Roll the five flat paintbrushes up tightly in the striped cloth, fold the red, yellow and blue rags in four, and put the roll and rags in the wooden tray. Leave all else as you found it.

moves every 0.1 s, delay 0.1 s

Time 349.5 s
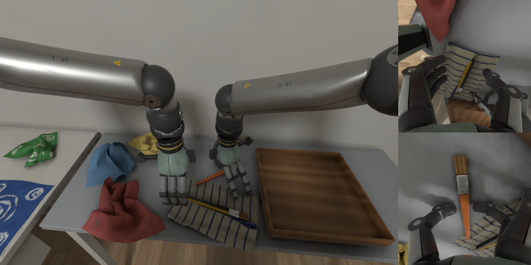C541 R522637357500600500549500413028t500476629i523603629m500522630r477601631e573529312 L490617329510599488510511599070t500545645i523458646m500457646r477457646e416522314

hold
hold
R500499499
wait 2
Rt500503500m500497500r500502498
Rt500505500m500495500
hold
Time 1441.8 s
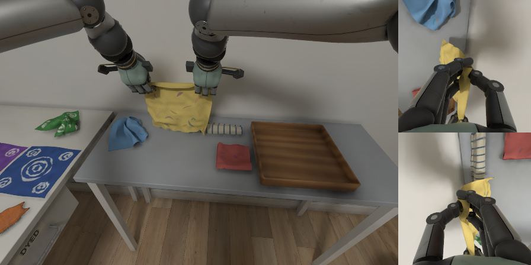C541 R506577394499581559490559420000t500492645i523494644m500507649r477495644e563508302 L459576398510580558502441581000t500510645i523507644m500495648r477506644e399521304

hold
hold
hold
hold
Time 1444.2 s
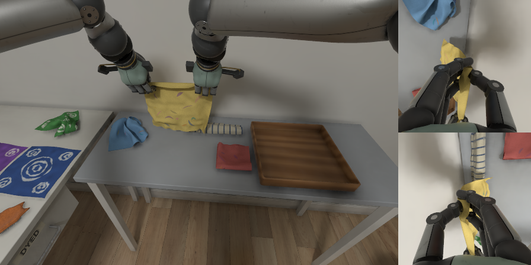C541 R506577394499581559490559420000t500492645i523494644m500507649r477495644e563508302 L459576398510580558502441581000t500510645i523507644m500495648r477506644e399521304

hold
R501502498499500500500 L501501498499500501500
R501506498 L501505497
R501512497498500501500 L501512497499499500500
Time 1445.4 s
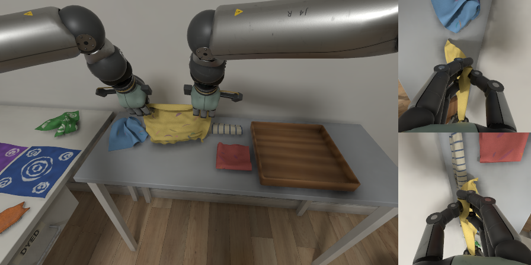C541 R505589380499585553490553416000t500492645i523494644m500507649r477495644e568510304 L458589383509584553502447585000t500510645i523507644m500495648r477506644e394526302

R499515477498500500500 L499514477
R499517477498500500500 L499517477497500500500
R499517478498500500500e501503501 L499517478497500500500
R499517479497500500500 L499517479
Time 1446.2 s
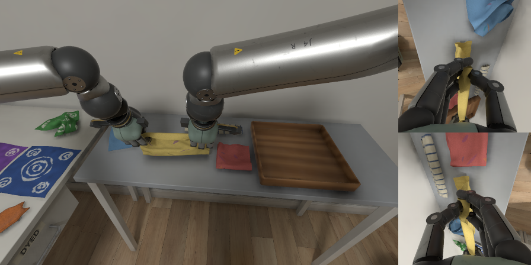C541 R504604361499588548491548413000t500492645i523494644m500507649r477495644e570512305 L457604364508587549503451587000t500510645i523507644m500494648r477506644e387531298

R498518479498500500500 L499518478e496504498
R498518479 L499518478
R499518479499500500500 L499516479499500500500
R499518478 L499517478
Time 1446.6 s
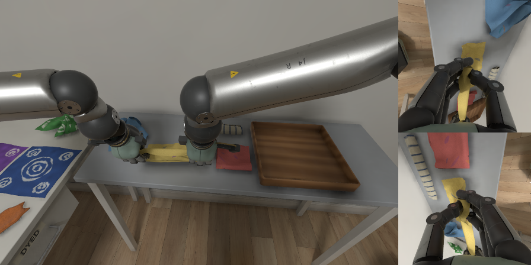C541 R503612352499589546491546412000t500492645i523494644m500507649r477495644e570515307 L456612355508588546503453588000t500510645i523507644m500494648r477506644e385533297

R499518478499500500500 L499518478499500501500m500512495
R499517479 L499518479499501501500
R500518479499500500500 L499518479499500500500
R499518479e492507503 L499518479499500500500
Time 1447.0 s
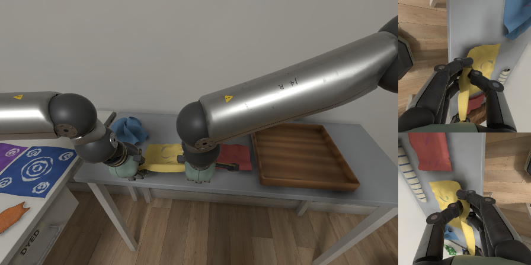C541 R502621343499589545491545411000t500492645i523494644m500507649r477495644e567519309 L456621346507589545504455589000t500510645i523507644m500494648r477506644e383537296

R499518479499500500500e491507503 L499517479499500500500
R499516481 L499515480499500500500
R499513484499500500500 L500513483
R500509489 L500509488499500500500
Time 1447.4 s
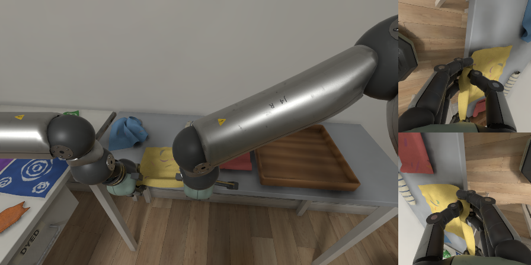C541 R501628335499590544491544411000t500492645i523494644m500507649r477495644e564522310 L455628338507590544504456590000t500510645i523507644m500494648r477506644e382541296

R501506492 L500506492
L501502496
hold
hold
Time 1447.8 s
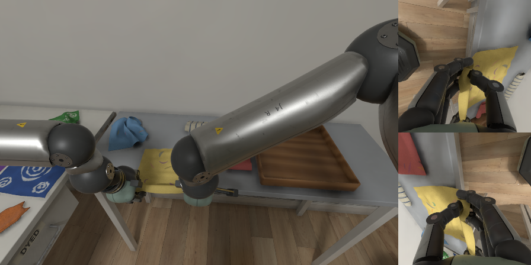C541 R501630332499590544491543410000t500492645i523494644m500507649r477495644e562523311 L455630335507590543504456590000t500510645i523507644m500494648r477506644e381542296

hold
R500497500 L501498500
R501494502499500500500 L501496502499500501500
R501489505498499500500 L501492504498501501500e503492501
R501485508497499501500 L501489506497501501500
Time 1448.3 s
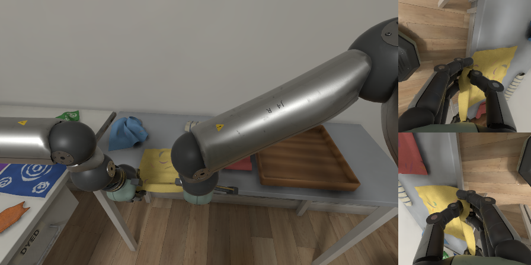C541 R501629333499590543491542410000t500492645i523494644m500507649r477495644e563523311 L455629336507590542504458590000t500510645i523507644m500494648r477506644e382542296

R501482511495500501500 L501486509495500501500
R501482515493500500500 L501485512493500502500
R501483518491500500500 L501486514491501502500
R501485519491500500500 L501488516491500502500
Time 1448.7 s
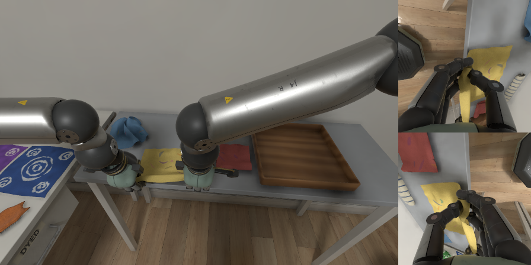C541 R501622339499594535492534406000t500492645i523494644m500507649r477495644e568520309 L455624341506594534506465594000t500510645i523507644m500494648r477506644e383537297

R501488521490499500500 L501490516491500502500e516485510
R501492522490499500500 L501492517490500502500e519481511
R502497523489500500500 L500495518489500503500e522486514
R502500524488500499500 L500498519488500503500e527488517
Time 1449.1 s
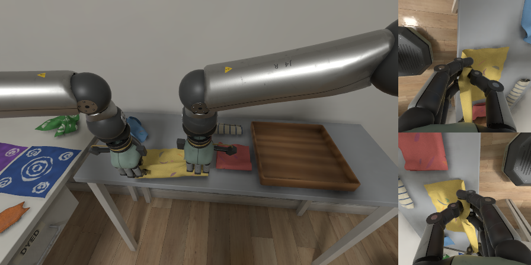C541 R501618349499598520493520402000t500492645i523494644m500507649r477495644e568520309 L455620348503598520507480598000t500509645i523507644m500494648r477506644e389531301

R501503524487500499500 L501502519488500503500e530488518
R501505523487500500500 L500504519488500503500e532493519
R501509522487500501500 L500506518487500502500
R502513520488501501500 L501509516488500502500
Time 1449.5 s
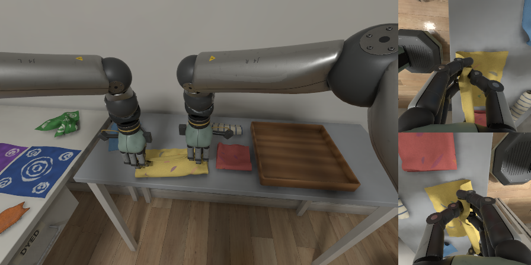C541 R501620359499600500493500400000t500492645i523494644m500507649r477495644e559525311 L455622356500600500507500600000t500509645i523507644m500494648r477506644e401527308

R502516518489501501500 L501512513489500502500
R501517516491501501500 L500513511490500501500
R500516512494500501500e460529496 L500512509493500501500
R501515508495500500500e469524496 L501511506495500501500
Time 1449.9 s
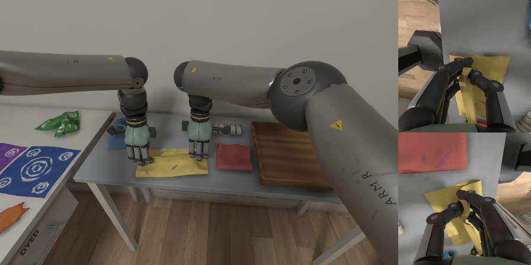C541 R501627366498599484492484402000t500492645i523494644m500507649r477495644e541536311 L455628361499599483508517598000t500509645i523507644m500494648r477506643e414530315

R502510504497500500500e482516497 L501507503
R502506501e492511499 L501504501499500500500
R502502500e497507500 L500501500499500500500
Re497506500
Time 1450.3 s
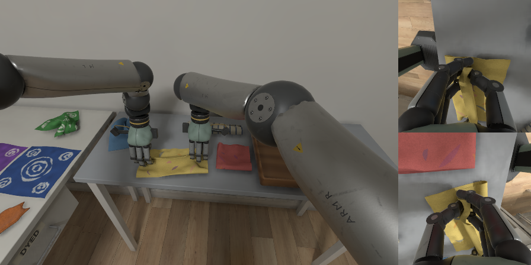C541 R501631368498598480493479402000t500492645i523494644m500507649r477495644e533543310 L455631363498598480508521598000t500509645i523507644m500494648r477506643e419533318

hold
hold
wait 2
R502500497
R502500496
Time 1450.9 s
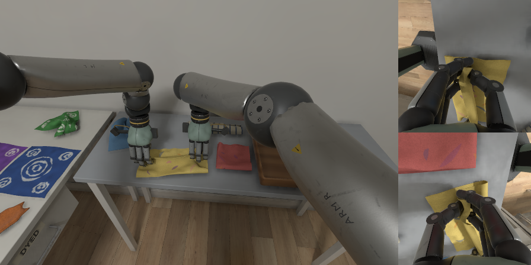C541 R501631369498598480493480402000t500492645i523494644m500507649r477495644e533543310 L455631363498598479508521597000t500509645i523507644m500494648r477506643e420533319

hold
hold
hold
R502498499 L501498500
L501498502e509497502
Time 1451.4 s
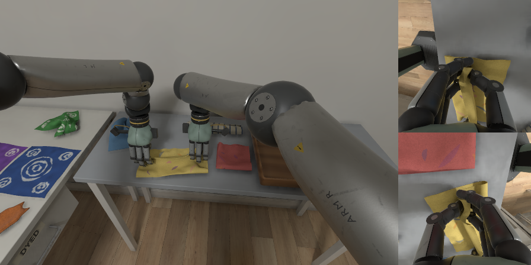C541 R501632368498598480493480402000t500492645i523494644m500507649r477495644e534543310 L455631363498598479508521597000t500509645i523507644m500494648r477506643e420533319

R502497499 L501497505e512495502
R502497499 L500496508501499501500e514497503
R502498500e493509499 L500498509e514501504
R502500500501501500500 L500500509500500500500
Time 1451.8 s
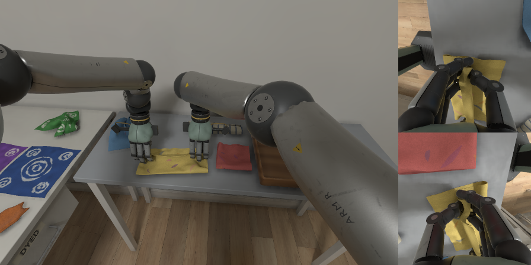C541 R501631369498598480493480402000t500492645i523494644m500507649r477495644e533543310 L455630366498598479507521598000t500509645i523507644m500494648r477506643e423531319

R502501500 L500501506
L501501503
hold
R501499498 L500499499
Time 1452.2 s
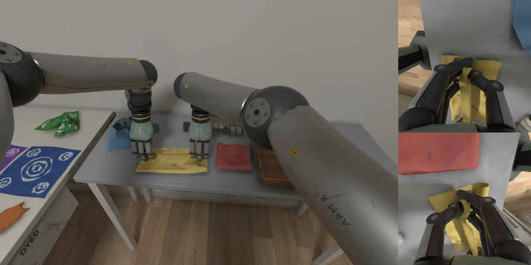C541 R501631370498598481492480402000t500492645i523494644m500507649r477495644e532545310 L455631369498598479507521598000t500509645i523507644m500494648r477506644e427532320

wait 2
R502499498
hold
R502498498 L501498498
R501496498501500500500e501497499 L501496498501500500500
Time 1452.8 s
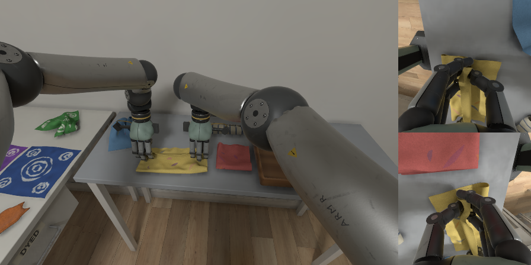C541 R501631370498598481492481402000t500492645i523494644m500507649r477495644e532545310 L455631369498598479507521598000t500509645i523507644m500494648r477506644e427532320

R501493497502500499500e503492500 L500493497502500500500
R501490495503500499500 L500490496503500500500
R501486494504499500500 L501487495505500499500
R501483493505499500500 L501484494505500499500
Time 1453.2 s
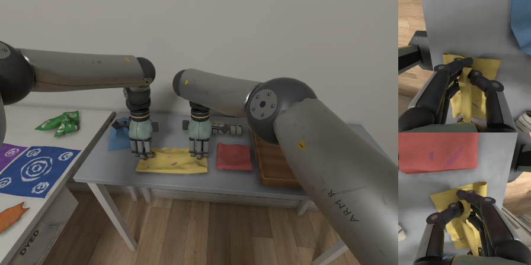C541 R501629369499599483492483402000t500492645i523494644m500507649r477495644e534541310 L455628369498598482507518598000t500509645i523507644m500494648r477506643e424530319

R501481494506500499500 L501482495505500500500
R501481495505500499500 L501482496505500500500
R501486498504500500500 L501487499504500499500
R501494501503500500500 L500495503503500499500
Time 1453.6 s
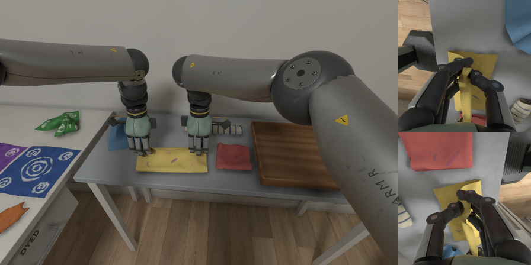C541 R501621368500600491493491401000t500492645i523494644m500507649r477495644e542532311 L455621367499599490507510599000t500509645i523507644m500494648r477506643e417526315

R502504504502500500500 L500504505
R501511506 L501510506
R501515505 L501514506499500501500
R502516503 L501514505
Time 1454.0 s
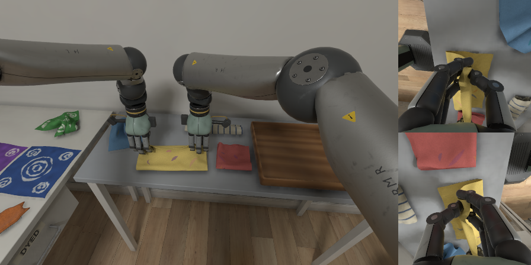C541 R501622370500600494493494400000t500492645i523494644m500507649r477495644e542532311 L455623370500600492507508599000t500509645i523507644m500494648r477506643e417526316

R502515501499500500500 L501514503499500500500
R502513501 L501512502
R501510500 L500509501
R501507499 L500505500
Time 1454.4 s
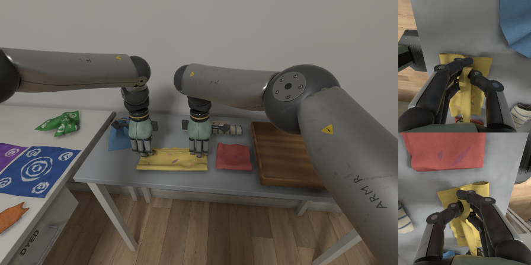C541 R501629372500600493493493401000t500492645i523494644m500507649r477495644e539538311 L455629372500600490507510599000t500509645i523507644m500494648r477506644e420531318

R501503499 L501502499
hold
L501499499499500500500
hold
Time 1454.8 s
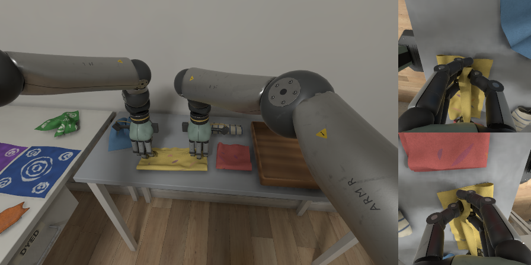C541 R501631372500600493493493400000t500492645i523494644m500507649r477495644e539539311 L455631372499600490507510599000t500509645i523507644m500494648r477506644e420532318

hold
hold
R502499498t500509495i500502500m500488495r500501500 L501500499503500501500t500490495i500498501m500510496r500498501
R502499499502500501500t500500498i500511502m500498497r500511502 L501500500506500500500t500499497i500488502m500500497r500488502
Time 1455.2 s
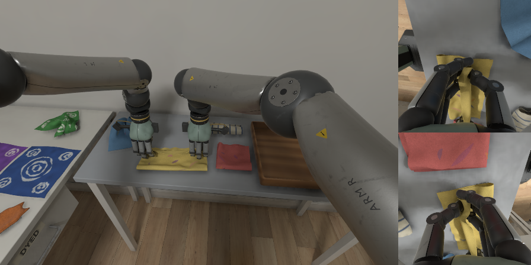C541 R501631372500600493493493400000t500492645i523494644m500507649r477495644e539539311 L455631372500599489507511599000t500509645i523507644m500494648r477506644e421532318

R502499501503500500500t500490500i500517502m500509498r500517502 L501499502506500500500t500509500i500479503m500490498r500482502
R502499502504500500500t500486501i500521502m500513498r500521502 L501498503505500500500t500512500i500483501m500487498r500479502
R501499504504500500500t500486501i500517501m500513498r500517501 L502498505505500500500t500513502i500483502m500487500r500483502
R502498507504501500500t500492501i500511501m500507500 L502499507505500499500t500507501i500489501m500493500
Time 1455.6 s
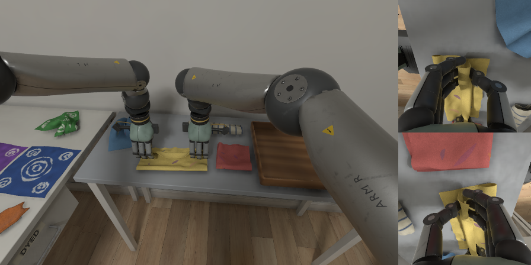C541 R501631373500600497493497400010t500486644i523509646m500513647r477510646e541538312 L455631374499600497507503600010t500515644i523491646m500487646r477490646e417531317

R501499509505500500500t500497500 L501499509505500499500
R502500510506500499500 L500500510505500500500i500497500r500498500
R502500511506500499500 L502499512505500500500
R502499511505500500500 L502498512505500499500
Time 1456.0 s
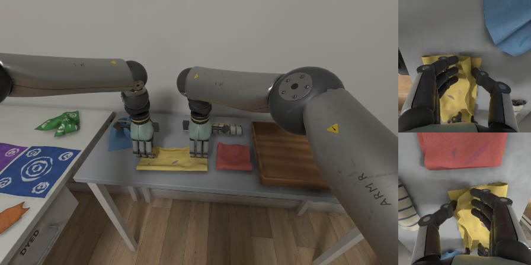C541 R502631378500600504493504400025t500478645i523519647m500520647r477520647e542538312 L455631378500600504507496600023t500521645i523480647m500480646r477480647e416532317

R502499510505500500500 L501499511505500499500
R501499509505500500500 L501499510505500500500
R501499509504500500500e493511500 L502499509504500500500
R502499509503500500500e491514500 L502498509503500500500e503508503
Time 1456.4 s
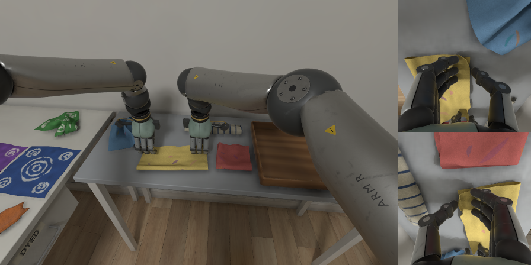C541 R502631383501599511493511401025t500478645i523519647m500520647r477520647e542539312 L455631384500599512507488599023t500522645i523480647m500480646r477480647e416532317

R502497508503500500500e491511499 L501497508503500500500
R502494506e493505499 L501493507503500500500
R502487504501500500500 L501486505
R501479503 L501479504
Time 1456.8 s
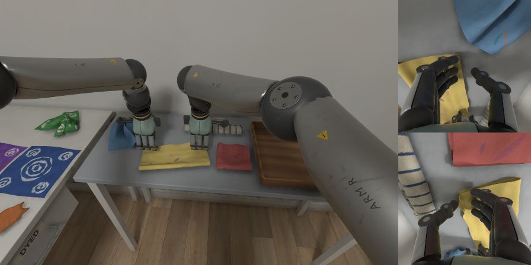C541 R502630388501599515492515401025t500478645i523519647m500520647r477520647e540542312 L456630388501599516507484599023t500522645i523480647m500480646r477480647e416533317

R501476500 L501476501
R502476498 L501475499
R502476495 L501476497
R502477494 L501478495
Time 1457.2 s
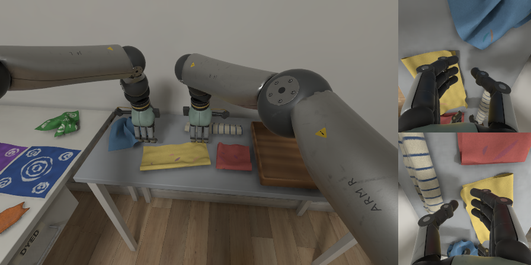C541 R502621389501599515493515401025t500478645i523520647m500520647r477520647e538538311 L456621389501599516507484598023t500522645i523480647m500480646r477480647e417529316

R501486495 L500486496
R501495497 L501494498
R501500498 L501499499
hold
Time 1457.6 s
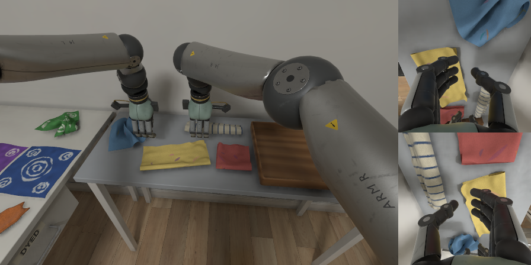C541 R502615388501599515493515401025t500478645i523520647m500520647r477520647e538534310 L456615388501599516507484598023t500522645i523480647m500480646r477480647e416526315

hold
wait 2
L501499498
hold
hold
